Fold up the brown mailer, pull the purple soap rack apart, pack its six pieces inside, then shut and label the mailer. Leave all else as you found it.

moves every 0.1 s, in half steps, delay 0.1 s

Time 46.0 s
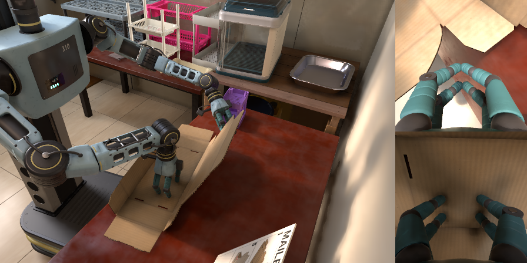C538 R479683410500600500532500595041t518469630i519527629m481528629r481470630e414623371 L534672464536554424505580560000t519506631i519494631m481496631r481509631e449633547

Rt500499501i500502501m500500501r500502501 L443520525507506490500m500503498
Rt500497501i500507502m500505502r500495501 L440500534511512483500
Rt500496501i500509502m500507502r500494501 L442490521518518479500e479472555
Rt500495501i500509502m500508502r500493501 L443486505527522482500t500486493i500521488m500520488r500479489
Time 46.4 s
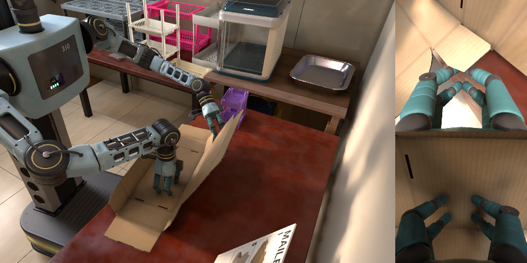C538 R479683410499600499532501595039t518470630i519524629m481525629r481473630e414622371 L525674468537555425513577563000t519506631i519493631m481496631r481509631e445633553

Ri500510502m500509502r500493502 L442486490534524486500t500476484i500536473m500534473r500465474
Rt500494501i500510502m500510502r500493502 L442490479538524490500t500471479i500541463m500540463r500459465
Ri500510502r500493501 L442494467537520494500r500460465
Rr500493501 L445498462534514500500i500541464
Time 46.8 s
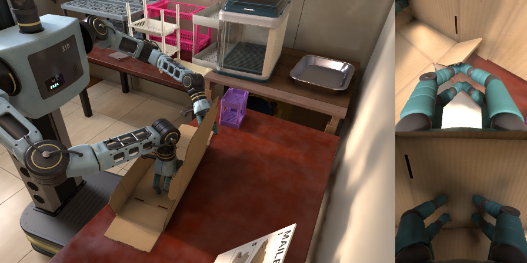C538 R479683411500600499532501595043t518468630i519527630m481527630r481471630e414622371 L516672467532566432528562573000t519504629i519495630m481498630r481507630e444628559

L448500456530504510500
Ri500509501m500509501r500493501 L452504452523490520500t499477484i500536471m500533472r500465473
L455508449514478526500t499482489i500529480m500526480r500473481
Ri500509501 L456514448504470527500t500488493i500520487m500518487r500481488
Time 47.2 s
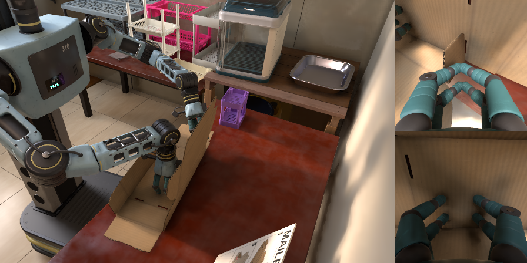C538 R479683411500600500532501595045t518467630i519528630m481529630r481470630e414622371 L507672461527578443525551582000t519504629i519495630m481498630r481507630e448628555

L459516445497468525500t500495497i500511494m500509494r500490494
L466520443493466524500t500501500i500501499m500500499r500500499
L476518450491472520500m500500499
L486514469494482514500r500499499
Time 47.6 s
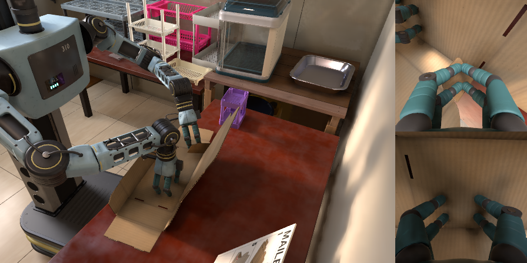C538 R479683411499600500532501595046t518467630i519529630m481530630r481470630e414622371 L501675452526581447501554584000t519507630i519494630m481496629r481509630e449633548

L494506486497492506500
Ri500507501
Lm500501500
hold
L506496509501506496500
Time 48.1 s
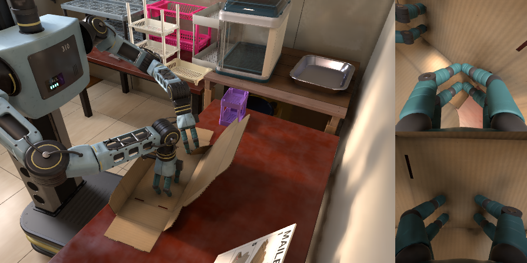C538 R479683411499600500532501595047t518467630i519530630m481530630r481470630e414622371 L499676449525581447494556583000t519507630i519493630m481496629r481510630e449635545

L515488527506518489500
L528482545509530480500
L534478554509536475500
L538482555504536473500m500502500r500497500
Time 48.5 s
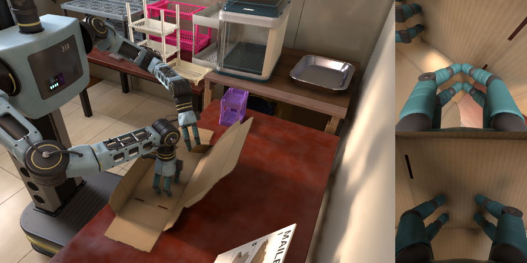C538 R479683411499600499532501595047t518467630i519530630m481530630r481470630e414622372 L501675453525581447504554584000t519507630i519493630m481495629r481510630e449633548

L542486554496532470500
L529490564492526472500i500503499
L505492579492516477500m500503499r500497499
L471484590496510487500
